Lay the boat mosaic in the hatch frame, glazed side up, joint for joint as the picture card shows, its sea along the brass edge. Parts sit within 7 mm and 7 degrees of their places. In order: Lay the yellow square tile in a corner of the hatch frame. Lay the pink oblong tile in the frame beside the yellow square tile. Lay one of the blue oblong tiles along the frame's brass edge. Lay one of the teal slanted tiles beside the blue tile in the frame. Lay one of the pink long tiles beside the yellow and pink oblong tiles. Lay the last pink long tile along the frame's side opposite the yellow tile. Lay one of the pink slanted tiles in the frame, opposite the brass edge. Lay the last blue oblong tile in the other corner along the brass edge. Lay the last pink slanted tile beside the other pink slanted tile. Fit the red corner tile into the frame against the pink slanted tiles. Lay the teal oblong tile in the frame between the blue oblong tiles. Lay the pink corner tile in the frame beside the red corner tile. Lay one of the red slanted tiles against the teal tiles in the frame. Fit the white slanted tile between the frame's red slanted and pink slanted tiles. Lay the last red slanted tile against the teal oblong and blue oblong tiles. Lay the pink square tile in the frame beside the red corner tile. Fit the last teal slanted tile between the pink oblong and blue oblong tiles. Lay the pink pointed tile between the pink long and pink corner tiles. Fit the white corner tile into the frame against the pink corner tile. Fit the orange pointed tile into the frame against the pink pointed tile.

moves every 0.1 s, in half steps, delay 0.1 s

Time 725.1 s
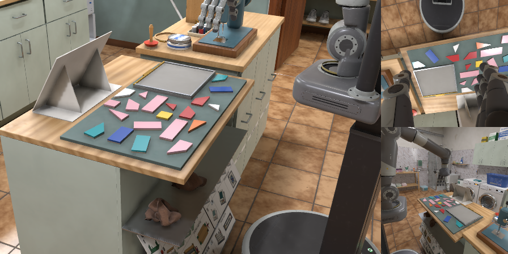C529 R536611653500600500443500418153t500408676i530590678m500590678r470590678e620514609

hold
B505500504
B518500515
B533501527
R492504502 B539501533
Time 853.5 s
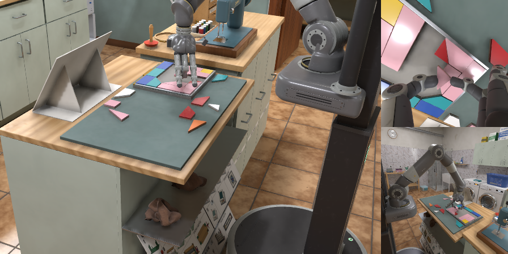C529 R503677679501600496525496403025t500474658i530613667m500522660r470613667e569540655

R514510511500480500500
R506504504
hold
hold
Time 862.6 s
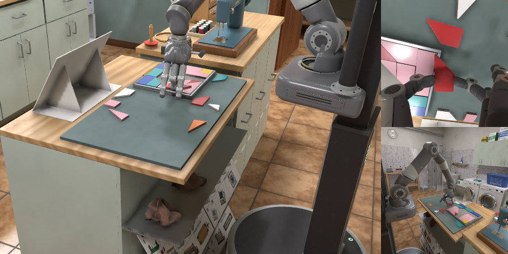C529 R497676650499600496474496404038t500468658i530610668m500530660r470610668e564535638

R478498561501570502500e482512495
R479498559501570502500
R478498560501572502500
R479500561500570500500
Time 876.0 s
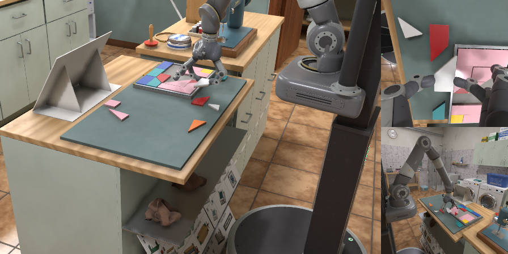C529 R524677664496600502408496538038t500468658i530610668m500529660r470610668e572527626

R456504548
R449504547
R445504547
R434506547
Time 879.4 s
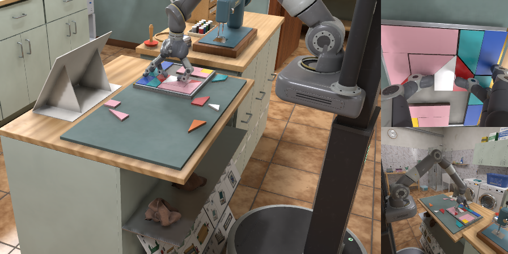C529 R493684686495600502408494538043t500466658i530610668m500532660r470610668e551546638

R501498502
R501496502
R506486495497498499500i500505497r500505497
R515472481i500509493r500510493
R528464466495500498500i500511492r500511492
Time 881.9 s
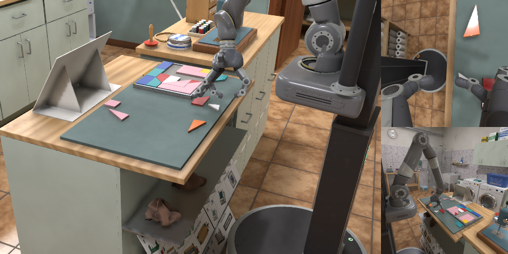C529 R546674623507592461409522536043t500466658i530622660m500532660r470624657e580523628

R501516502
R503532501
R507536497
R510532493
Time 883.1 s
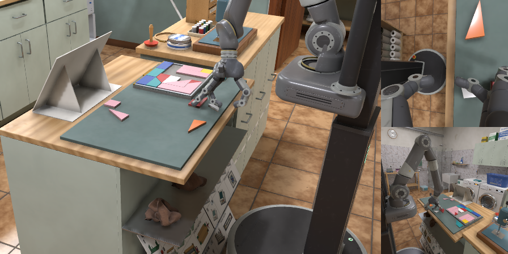C529 R545682617503593463409518538043t500466658i530622660m500532660r470632650e575525629

R488486479r500486513
R488472497r500485513
R477476513500496496500r500489509
R464488526512496501500r500499501
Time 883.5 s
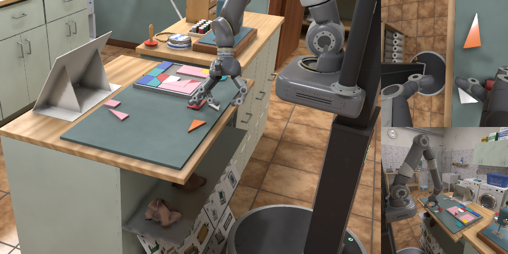C529 R542678615505593462409520537043t500466658i530622660m500532660r470618662e576524625

R447498541524496504500r500506495
R432502553533496509500r500507494
R424512559537496511500r500505495
R426520558538498510500
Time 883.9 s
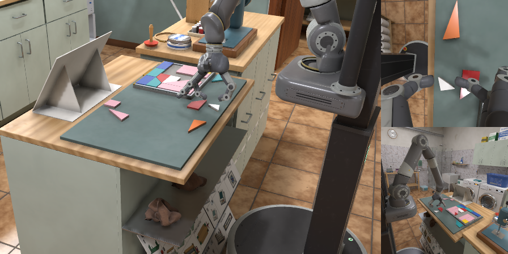C529 R529677625502598481408509537043t500466658i530622660m500532660r470622659e575524621

R440524546531498509500r500502499
R459524531521498507500
R479514517513500505500
hold
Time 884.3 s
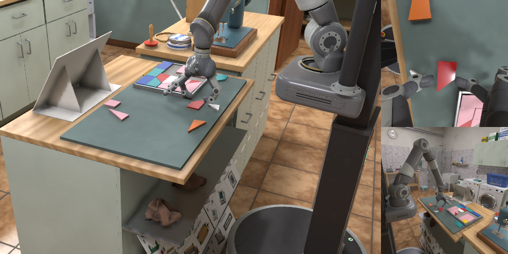C529 R518683634497600500407497537043t500466658i530622660m500532660r470625656e567528614

hold
R503500501
hold
hold
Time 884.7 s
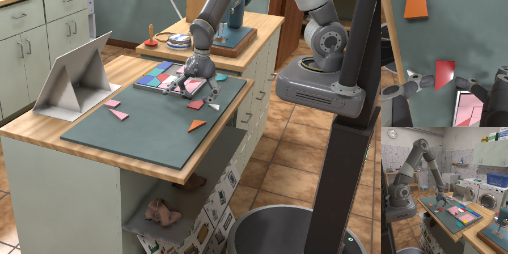C529 R517683635496600502407496537043t500466658i530622660m500532660r470625657e566529613

R519484502504496494500
R540466505509490487500
R564462505516484477500
R585470506521478470500
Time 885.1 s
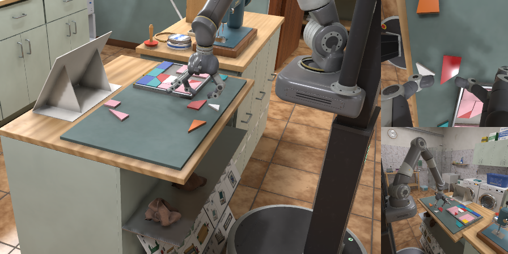C529 R523678635502600506405500532043t500466658i530622660m500532660r470625657e569526610

R592480507525474468500
R590488508526474470500
R572496507523478474500
R551500504517484481500
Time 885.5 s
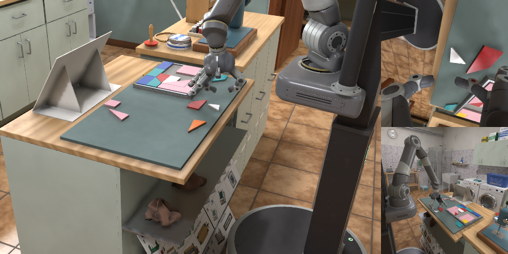C529 R543674637520595525403517515043t500466658i530622660m500532660r470625657e575524599

R525500501
R509500500503498496500
hold
hold
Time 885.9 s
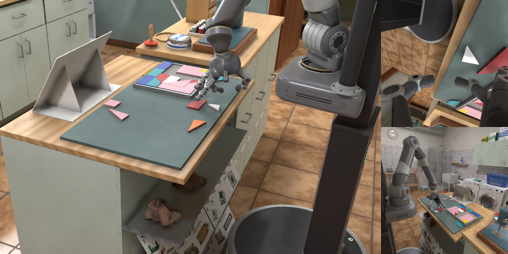C529 R548674638525592531403522511043t500466658i530622660m500532660r470625657e575524595

R500516500
R503532501
R507538501
R512534501
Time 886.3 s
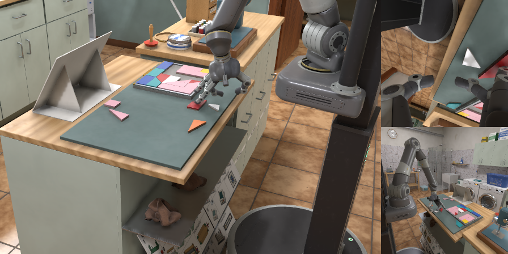C529 R548679638525592531403522512043t500466658i530623659m500532660r470625657e571527594

R510524502i500501499
R503516501i500498502
R499512498i500497502
R498510496
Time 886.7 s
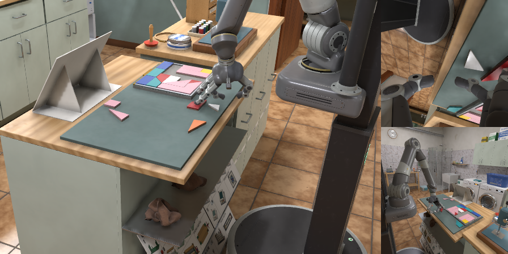C529 R550681638520593530402517512043t500466658i530627655m500532660r470625657e571527594

R497508495
R496508491i500496503
R493510486i500498501
R490506480i500496503
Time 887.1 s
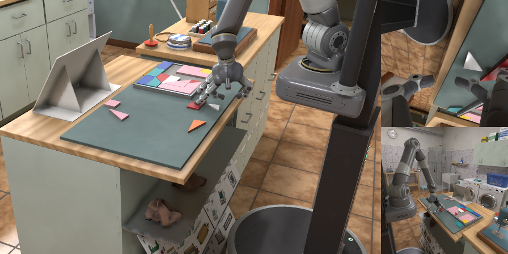C529 R549681637519593530402516514043t500466658i530625657m500532660r470625657e571527593

R488490484
R483476493i500496502
R474478497497502493500i500496501
R460488499490510503500i500505495e493500519
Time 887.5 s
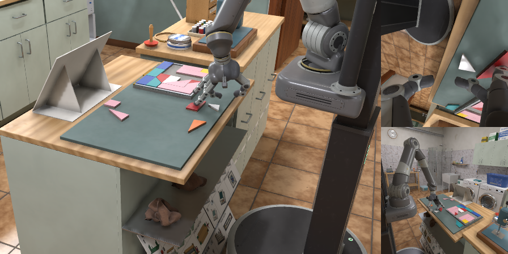C529 R546678634522593530403519513043t500466658i530617664m500532660r470625657e573526593

R436498500483520515500i500505495
R417504498476526525500i500507495
R408510498474528530500
R411518499477526531500i500502498
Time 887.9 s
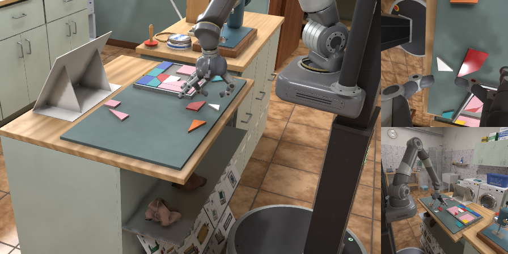C529 R531678633513598514404509526043t500466658i530624658m500532660r470625657e571526600

R428524499483522528500
R451524499488514521500
R477514498493508512500
R493502499i500503497
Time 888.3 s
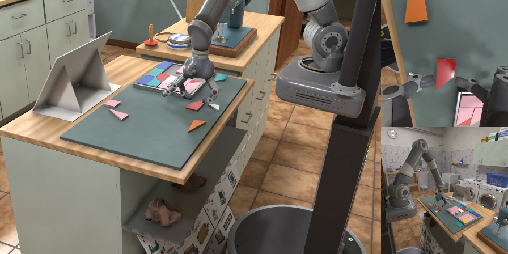C529 R517683633498600502408497539043t500466658i530620661m500532660r470625657e565529610

Ri500503497
Ri500503497
R500502500i500503497
R501514497i500503497
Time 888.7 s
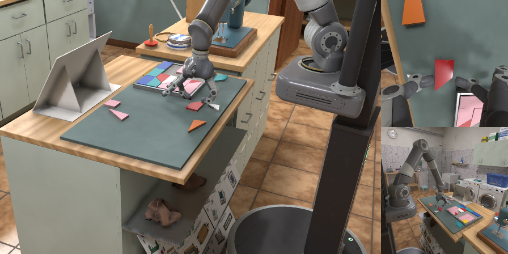C529 R516683633496600502409496540043t500466658i530618663m500532660r470625657e566529611

R501526497i500503497
R499524498
R499516498i500505496
Ri500506495
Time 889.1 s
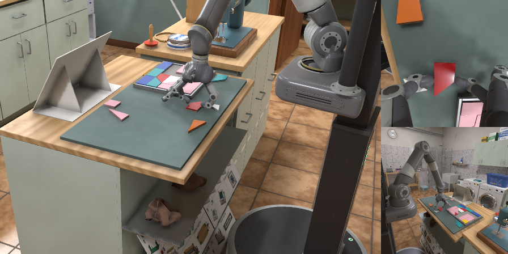C529 R516687632497600502408496540043t500466658i530615665m500532660r470625657e562531612

R501502502
Ri500505496
Ri500505496
Rt500505500i500506495m500496500
